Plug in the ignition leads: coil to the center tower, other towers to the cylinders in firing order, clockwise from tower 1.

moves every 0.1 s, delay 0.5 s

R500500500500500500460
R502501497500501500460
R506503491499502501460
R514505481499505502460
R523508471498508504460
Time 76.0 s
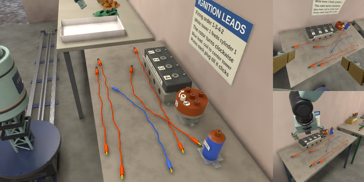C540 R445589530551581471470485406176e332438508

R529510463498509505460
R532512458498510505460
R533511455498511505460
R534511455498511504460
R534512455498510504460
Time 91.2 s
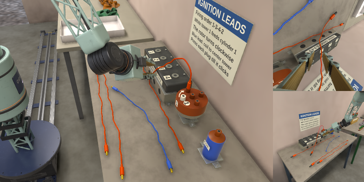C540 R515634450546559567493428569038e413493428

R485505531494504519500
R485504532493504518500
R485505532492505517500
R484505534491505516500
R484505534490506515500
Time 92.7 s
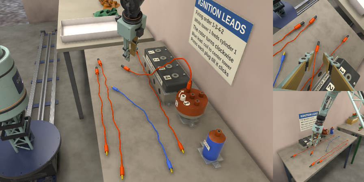C540 R491646501493595529565482574038e416479480

hold
hold
hold
R500506500
R499512500
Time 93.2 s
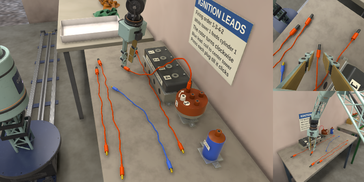C540 R488658507486598515573500568038e422486492

R499520501
R498524502
R498522502
R499515501
R499507500
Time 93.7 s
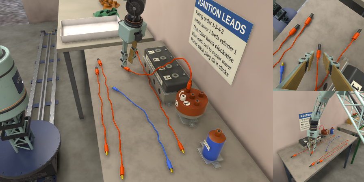C540 R488660507486598515573500568038e423487492

R500503500
hold
R500501500500500500462
hold
hold
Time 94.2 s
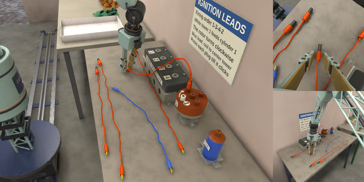C540 R487669508486598515573500568038e428492493

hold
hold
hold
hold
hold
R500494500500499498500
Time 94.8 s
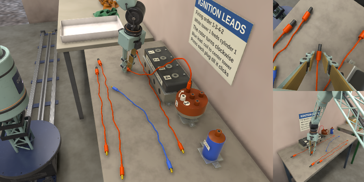C540 R487670508486598515573500568026e429493493

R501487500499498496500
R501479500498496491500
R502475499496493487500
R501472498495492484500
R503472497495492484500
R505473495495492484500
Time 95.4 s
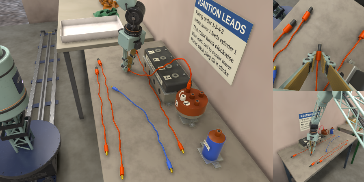C540 R487669508487598515573499569019e428492493

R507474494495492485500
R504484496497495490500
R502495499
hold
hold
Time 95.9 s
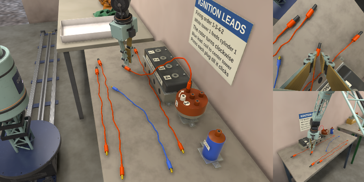C540 R488656507509599509563487577008e413476495

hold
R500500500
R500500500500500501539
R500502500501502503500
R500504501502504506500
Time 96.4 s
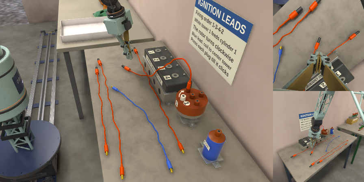C540 R490650505523597506554482582000e405470496

R500506501503506509500
R499507501504507513500
R499508501504508515500
R499508501505508516500
R498508501505508515500
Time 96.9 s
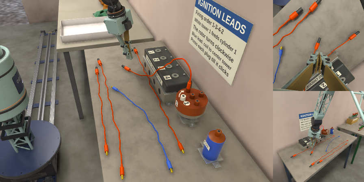C540 R490650505521598506555483582006e405470496

R499509501504507514500
R498511502502504509500
R499512502501501504500
R499507501501500501500
hold
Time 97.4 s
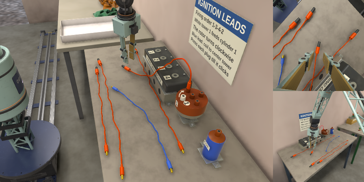C540 R490653506499599511569492572039e415478493

hold
hold
R499506500
R499512501
R499520501
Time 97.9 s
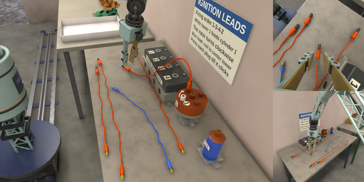C540 R489658507486598515574500568039e423487492

R499524502
R498522501500499500500
R499515501
R499507500
R500503501
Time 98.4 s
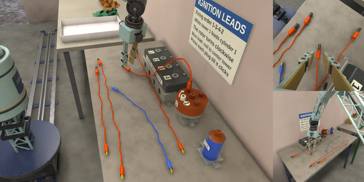C540 R489660507486598516574500568039e424488492

hold
R500500500500500500461
hold
R500501500
hold
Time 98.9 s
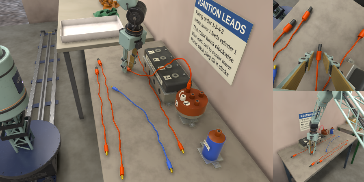C540 R488669507485598515573500568039e429493492

hold
hold
hold
hold
R501494500500499498500
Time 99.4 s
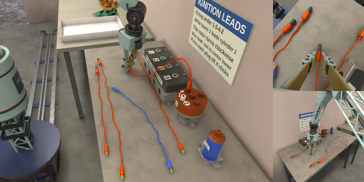C540 R488670508486598515573500568020e429493492

R501487500499498496500
R500479499497496491500
R501475499496494487500
R502472498496492484500
R504472497495491484500
R505474495495491484500
R506474494495492484500
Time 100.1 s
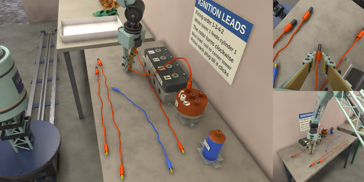C540 R489666507490598514572497570019e427491493

R508474493495492484500
R511475491495493484500
R512479490495494483500
R512482490495494483500
R513483489494494482500
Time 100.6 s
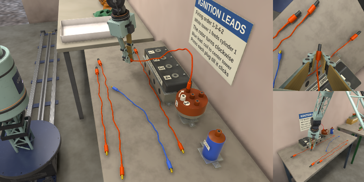C540 R491652506517598507557484581019e410474495

R514484485494495482500
R517484481493495483500
R520484480493494483500
R523485478492495483500
R524487478492495483500
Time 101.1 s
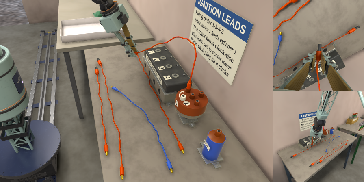C540 R496640502546589503540477589019e398464495

R525488479491496483500
R526490478491496483500
R528491479491496482500
R529492481492496482500
R531495483492496482500
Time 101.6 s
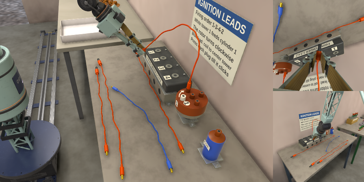C540 R507632491570571499523479595019e397464491

R532498486492496482500
R533502489492496482500
R532505493493496483500
R526506497495498487500
R518506499498499493500
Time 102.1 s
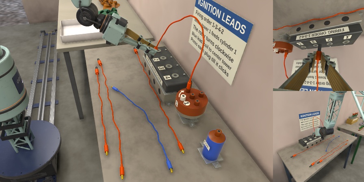C540 R519626481587550497510488599019e408472485

R509503499499500497500
hold
hold
hold
R500501500
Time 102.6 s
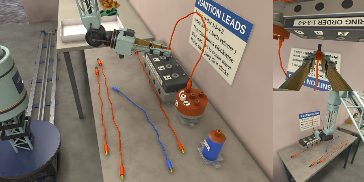C540 R536627477597523499501500600019e427491480

hold
R500501500
R500505500
R500509500
R501511500
R500511500
R500510500
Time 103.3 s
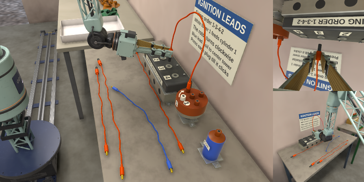C540 R538628477598522499501500600019e429494480

R500508500
R500506500
R500506500
R500506500
R500505500
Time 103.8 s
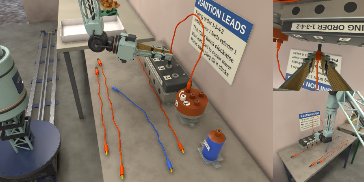C540 R538633477598522499501500600019e432498479

R500503500
hold
hold
hold
R500504500
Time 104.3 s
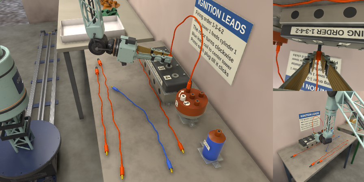C540 R538636477598522499501500600019e435501479

R500509500
R500512500
R500513500
R500515500
R500516500
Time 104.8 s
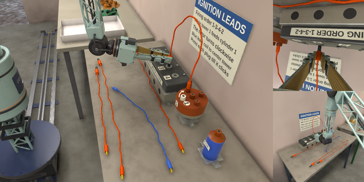C540 R538637477598522499501500600019e435502479

R500520500
R500521500
R500517500
hold
hold
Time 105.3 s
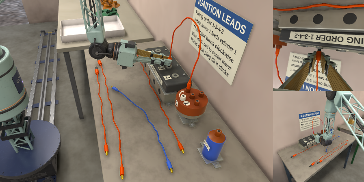C540 R538640477598520499501500600019e438506479

R500509500
R501503500
R501500500
R501498500
R500498500
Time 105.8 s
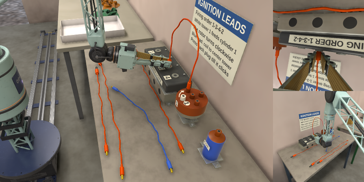C540 R537643477598517499501500600019e441511479

hold
hold
R500499500500500501512
R500501500
hold
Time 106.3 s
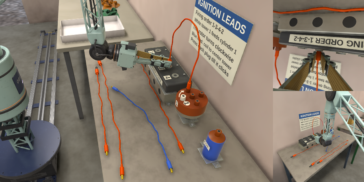C540 R538642477598521499501500600019e439507479

R498500500
R492498500
R486496500500500502500
R476494499498499505500
R467492499495497507500
R463491495491495510503
R464493492488494512500
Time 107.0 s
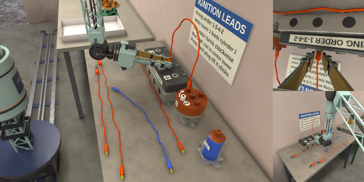C540 R537642477598522499501500600032e439507479

R465493486487493513500
R467495481487493513500
R469497474486493512500
R471499471486493512500
R476500467486493512500
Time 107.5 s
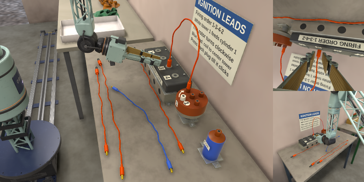C540 R522638475595533500496510599033e430496477

R479500465486493512500
R481502463486492512500
R483503462486492511500
R485503462486493511500
R485503464486493511500
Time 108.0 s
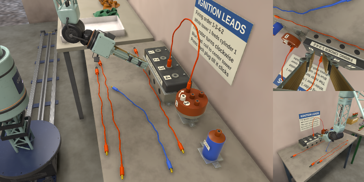C540 R507637465587549501482530594035e413478468

R486503464486492511500
R486503463486492511500
R486503464486492511500
R486502466486492511500
R486502466487491511500
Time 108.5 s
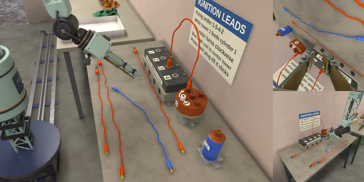C540 R496638443575566498459549577034e400470457

R487503466487491511500
R487503466487491512500
R487502467488491512500
R488502467488491512500
R488502466488491512500
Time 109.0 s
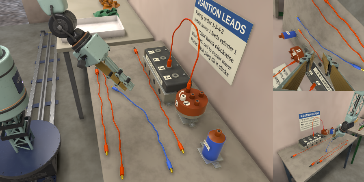C540 R488639424562578492438556555035e392466451

R489502467488491512500
R488501466489491512500
R489500466490491513500
R490501466490491514500
R491504468491491514500
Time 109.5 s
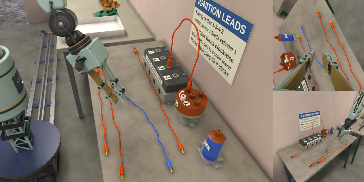C540 R480641407548587485419550530034e388465446

R491507469491490514500
R492512472491490514500
R493516476492490514500
R496522482493491515500
R499524488494492514500
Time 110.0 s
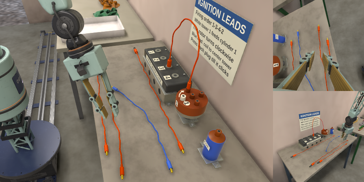C540 R473643390531592476406533505034e390467442

R501523494496494510500
R501517498498497505500
R501509500
hold
hold
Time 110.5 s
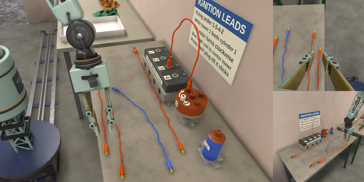C540 R469652377512594469402507484034e397475437

hold
R500507499
R500513498
R501521497
R501523497
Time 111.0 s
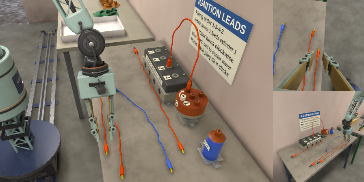C540 R469657376507594467402500480034e404481435

R501522497
R501516498499500500466
R500508499
hold
hold
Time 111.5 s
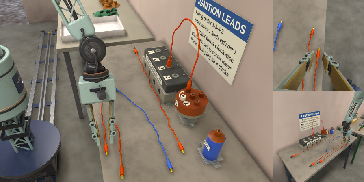C540 R470664375507594467402500480035e407484433

hold
hold
hold
hold
R500494500500501499500
